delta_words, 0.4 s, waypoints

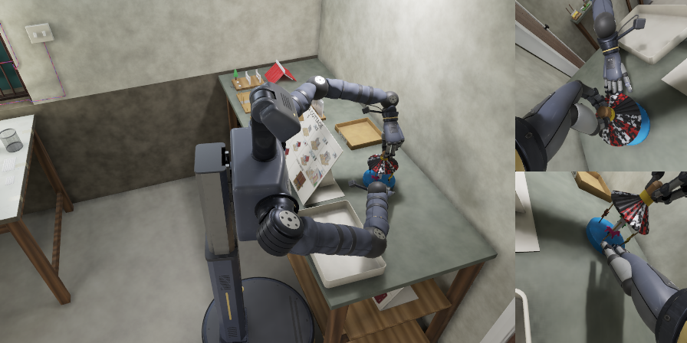R 457 1269 1160, 2 100 4, 49 -4 87, 29, tips 56 104 74, 26 143 97, 4 154 102, -18 145 98, -39 120 88. L 507 1108 1305, -1 100 1, -13 -1 99, 17, tips 15 -30 124, 24 -63 125, 6 -62 125, -10 -43 56, -22 -41 51. Base. Camera 1273, -2 68 74, 100 3 0

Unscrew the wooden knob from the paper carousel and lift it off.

R left 1 down 8 near 4 tipnear 2 tipleft 1 close 15t500500500i500500500m502485514r500500500l500502497 L right 1 down 3 ccw 43 close 15t502481494i498510497m499510496r500500500l500500500 B500500500
